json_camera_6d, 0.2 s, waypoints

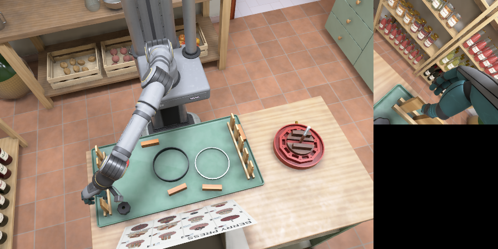R -306 257 1013, 6 51 86, -97 23 -8, 28, tips 13 19 105, 20 59 105, 5 60 105. Base. Camera 1128, -5 -52 -85
{"arm": {"position": [-0.306, 0.257, 1.013], "rotation": [0.238, 0.829, -0.507, -0.970, 0.232, -0.076], "gripper": 0.028, "thumb": [0.013, 0.019, 0.105], "index": [0.020, 0.059, 0.105], "middle": [0.005, 0.060, 0.105]}, "base": [0.000, 0.000, 0.000]}

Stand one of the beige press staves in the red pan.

{"arm": {"position": [-0.306, 0.276, 1.043], "rotation": [0.234, 0.828, -0.510, -0.971, 0.227, -0.077], "gripper": 0.028, "thumb": [0.012, 0.019, 0.105], "index": [0.020, 0.059, 0.105], "middle": [0.005, 0.060, 0.105]}, "base": [0.000, 0.000, 0.000]}
